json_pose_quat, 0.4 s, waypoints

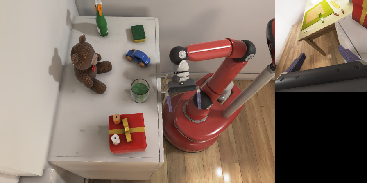R 322 -3 905, 48 69 -54, 69 -68 -25, 110. Camera 718 105 1770, -32 -31 -89, -71 70 1
{"arm": {"position": [0.322, -0.003, 0.905], "rotation": [0.286, -0.829, -0.283, -0.388], "gripper": 0.110}}

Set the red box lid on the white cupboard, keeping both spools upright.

{"arm": {"position": [0.322, -0.003, 0.933]}}
